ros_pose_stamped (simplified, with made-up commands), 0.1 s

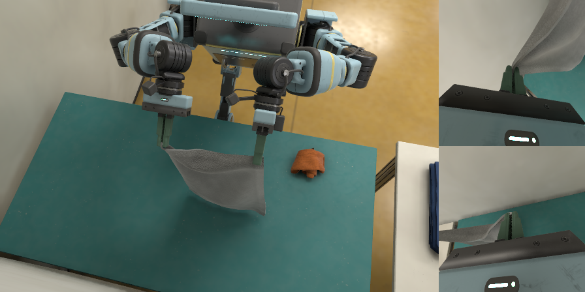R 663 -121 1323, 81 0 -59, -2 -100 -2, 3. L 667 118 1325, 82 -1 -57, -57 1 -82, 3. Base. Camera 997 128 2106, -40 -13 -91, -21 98 -4
right_pose: {position: {x: 0.6633, y: -0.1206, z: 1.3234}, orientation: {x: -0.891, y: 0.010, z: -0.455, w: 0.004}}
right_gripper: {position: 0.0034}
left_pose: {position: {x: 0.6670, y: 0.1178, z: 1.3252}, orientation: {x: -0.622, y: 0.630, z: -0.330, w: 0.328}}
left_gripper: {position: 0.0028}
base: {forward: 0.0000, left: 0.0000, turn_left: 0.000}

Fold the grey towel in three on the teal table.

right_pose: {position: {x: 0.6632, y: -0.1206, z: 1.3235}, orientation: {x: -0.891, y: 0.011, z: -0.455, w: 0.004}}
right_gripper: {position: 0.0000}
left_pose: {position: {x: 0.6670, y: 0.1178, z: 1.3252}, orientation: {x: -0.621, y: 0.630, z: -0.330, w: 0.329}}
left_gripper: {position: 0.0000}
base: {forward: 0.0001, left: -0.0002, turn_left: 0.000}
